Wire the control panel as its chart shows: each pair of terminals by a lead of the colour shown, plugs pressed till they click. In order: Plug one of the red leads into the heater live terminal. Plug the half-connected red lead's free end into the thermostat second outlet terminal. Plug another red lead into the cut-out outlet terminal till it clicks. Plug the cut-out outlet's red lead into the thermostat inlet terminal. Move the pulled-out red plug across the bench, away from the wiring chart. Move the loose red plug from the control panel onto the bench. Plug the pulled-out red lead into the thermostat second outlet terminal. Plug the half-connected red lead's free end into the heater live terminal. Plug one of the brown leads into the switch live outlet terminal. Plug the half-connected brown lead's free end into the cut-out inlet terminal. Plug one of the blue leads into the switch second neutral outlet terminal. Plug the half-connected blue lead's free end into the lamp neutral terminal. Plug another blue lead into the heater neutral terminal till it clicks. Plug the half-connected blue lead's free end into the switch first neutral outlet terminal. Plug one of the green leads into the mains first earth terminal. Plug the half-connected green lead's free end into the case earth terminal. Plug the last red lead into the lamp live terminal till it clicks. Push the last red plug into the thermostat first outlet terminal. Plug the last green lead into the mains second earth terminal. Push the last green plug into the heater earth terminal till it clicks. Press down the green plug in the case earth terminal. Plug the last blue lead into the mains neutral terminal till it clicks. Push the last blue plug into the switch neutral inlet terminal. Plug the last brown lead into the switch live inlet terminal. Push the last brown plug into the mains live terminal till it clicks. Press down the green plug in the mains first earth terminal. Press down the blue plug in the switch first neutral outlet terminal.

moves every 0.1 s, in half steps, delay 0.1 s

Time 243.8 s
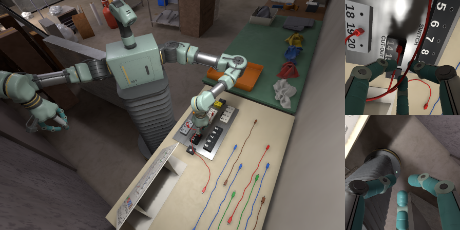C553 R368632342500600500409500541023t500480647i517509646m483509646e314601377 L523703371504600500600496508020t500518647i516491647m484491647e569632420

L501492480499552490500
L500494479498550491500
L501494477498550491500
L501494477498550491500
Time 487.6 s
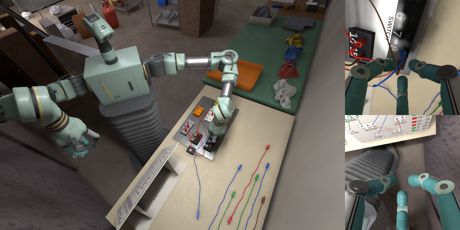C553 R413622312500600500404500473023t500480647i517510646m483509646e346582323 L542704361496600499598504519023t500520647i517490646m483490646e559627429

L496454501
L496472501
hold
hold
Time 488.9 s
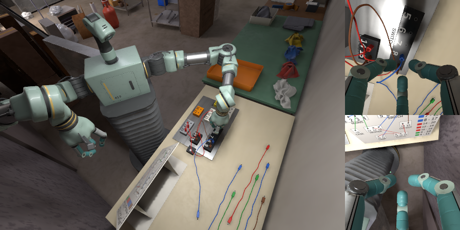C553 R424622312500600501407500464023t500480647i517510646m483509646e356582317 L547697373496600499596504528023t500520647i517490646m483490646e558626443

B499501552
B500501559
B500500565
B499500570
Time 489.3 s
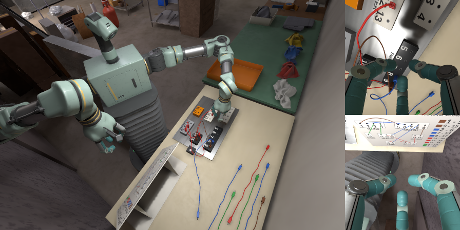C553 R442622316500600500414500450023t500480647i517510646m483509646e374582310 L554697396496600499590504543023t500520647i517490646m483490646e553626466

B499500574
B499501579
B499500583
B499500585
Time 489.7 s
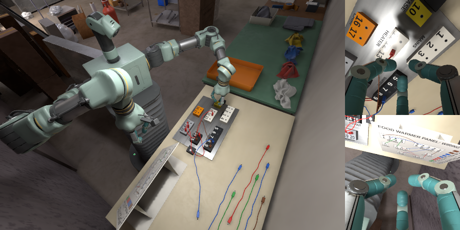C553 R465622325500600500427500432023t500480647i517510646m483509646e401582304 L557697428497600498578504562023t500520647i517490646m483490646e541626497

B499500587
B499501589
B499501590
B500500589
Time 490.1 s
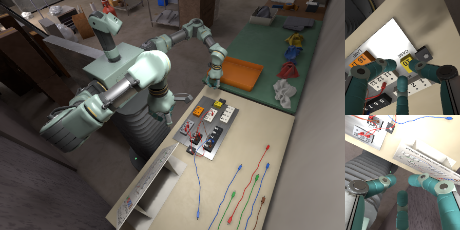C553 R486622339499600500443500417023t500480647i517510646m483509646e423582305 L552697460497600497563504578023t500520647i517490646m483490646e525626520

B499500588
B499500586
B499501584
B500500581
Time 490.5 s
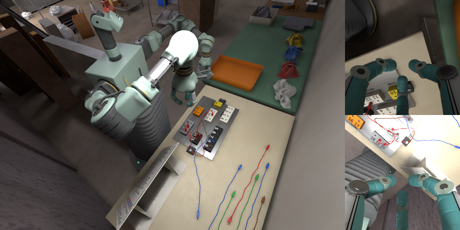C553 R505622361499600500466500406023t500480647i517510646m483509646e453582311 L540697494498600497542504591023t500520647i517490646m483490646e498626545

B499500577
B499500572
B499501567
B500501562
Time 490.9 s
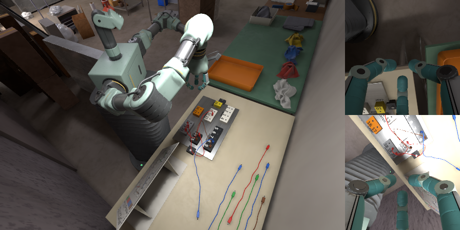C553 R517622385499600500489500401023t500480647i517510646m483509646e482582327 L520697522499600496519504598023t500520647i517490646m483490646e463626564

B500500555
B499500549
B499500542
B500500534
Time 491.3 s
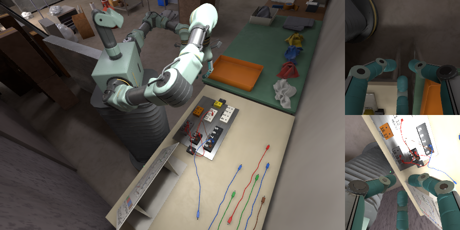C553 R522622399499600500502500400023t500480647i517510646m483509646e493582336 L506697536499600496506504600023t500520647i517490646m483490646e447626569

B500500526
B500500519
B500500511
hold
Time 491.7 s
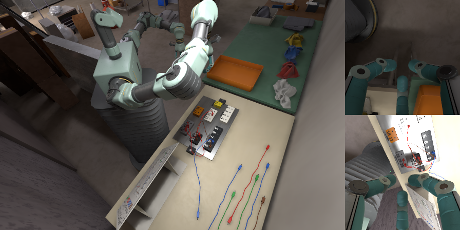C553 R523622407499600500509500400023t500480647i517510646m483509646e500582343 L498697542500600496499504600023t500520647i517490646m483490646e435626571

hold
hold
R497504488503516500500t500501500
R496512479503530500500
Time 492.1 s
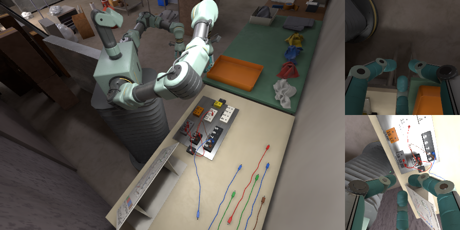C553 R523622407500600500508500400022t500480647i517510646m483509646e500583343 L498697542500600496499504600023t500520647i517490646m483490646e434626571

R497516475503544500500
R496518472504548501500
R495516474506550499500
R495514474506552499500
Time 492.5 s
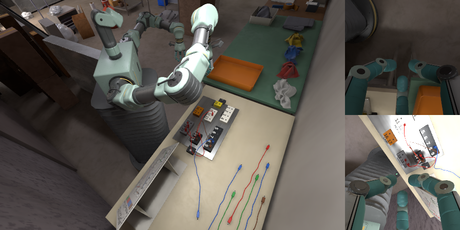C553 R523625404500600502487502401022t500481647i517510646m483509646e501585339 L498697542500600496499504600023t500520647i517490646m483490646e434626571

R497514475504552498500
R497514475504552498500
R497516475504552498500
R495516474505552496500
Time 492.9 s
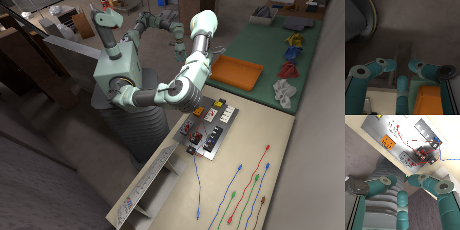C553 R523628400501600504460504409022t500481647i517510646m483509646e500589335 L498697542500600496499504600023t500520647i517490646m483490646e434626571

R496516472505552496500
R496516472505552496500
R495518471505550496500
R495518471505550496500
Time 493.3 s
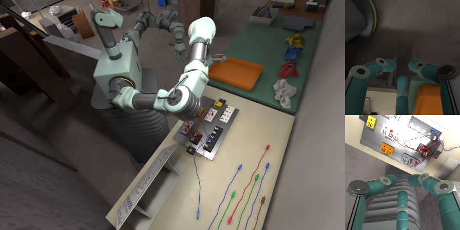C553 R523631396505600506436508424022t500481647i517510646m483509646e499593330 L498697542500600496499504600023t500520647i517490646m483490646e434626571

R495518471504550495500
R496520469504552495500
R496520469504552495500
R494522468505552494500
